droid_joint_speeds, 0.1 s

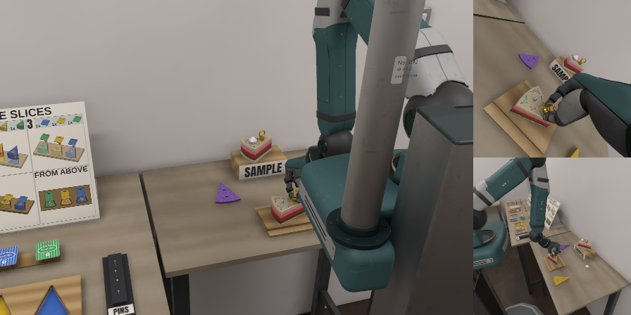R joints -15 52 141 -50 0, 405 108 72, 0 0 -100, 97 26 0, 2, tips 11 34 125, 19 58 125, 6 44 73. Torso joints 770. Base. Camera -562 445 785, 84 -16 -51, -17 -98 2

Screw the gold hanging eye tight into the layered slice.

[0.00, 0.00, 0.00, 0.00, 0.00, 1.00, 0.000, 0.000, 0.000, 0.000, 0.000, 0.000, 0.000, 0.000, 0.000, 0.000, 0.000, 0.000, 0.00]
